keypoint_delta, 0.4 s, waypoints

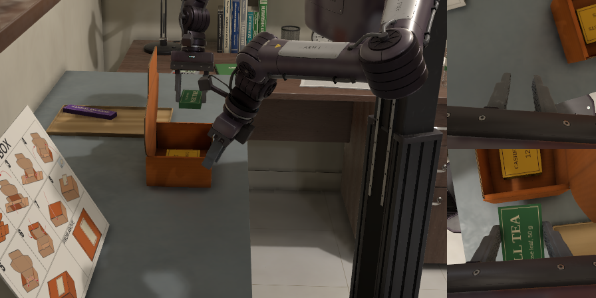R -71 617 1798, -2 94 -34, -100 0 5, 57. L -10 609 1385, -40 90 16, 38 0 93, 30. Base. Camera 739, 1 39 92, 100 -2 0

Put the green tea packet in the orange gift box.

R498504338503499504511501496 L500500500 B500500500
